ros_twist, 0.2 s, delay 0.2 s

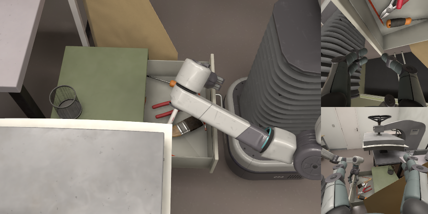R 593 -183 624, 19 97 -14, 98 -18 3, 126, tips 0 -75 146, 12 74 147, -12 74 147. L 410 89 208, -31 -49 -82, 84 -54 1, 32, tips 0 25 146, 12 -24 146, -12 -24 146. Camera 576 703 1157, -1 -47 -88, -100 1 0

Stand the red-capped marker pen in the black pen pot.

right_twist: {linear: {x: 0.000, y: -0.002, z: 0.000}, angular: {x: 0.00, y: 0.00, z: 0.00}}
right_gripper: {position: 0.126}
right_thumb: {thumb_x: 0.000, thumb_y: 0.000, thumb_z: 0.000}
right_index: {index_x: 0.000, index_y: 0.000, index_z: 0.000}
right_middle: {middle_x: 0.000, middle_y: 0.000, middle_z: 0.000}
left_twist: {linear: {x: 0.067, y: -0.052, z: -0.051}, angular: {x: 0.68, y: -0.07, z: -0.04}}
left_gripper: {position: 0.032}
left_thumb: {thumb_x: 0.000, thumb_y: 0.000, thumb_z: 0.000}
left_index: {index_x: 0.000, index_y: 0.000, index_z: 0.000}
left_middle: {middle_x: 0.000, middle_y: 0.000, middle_z: 0.000}
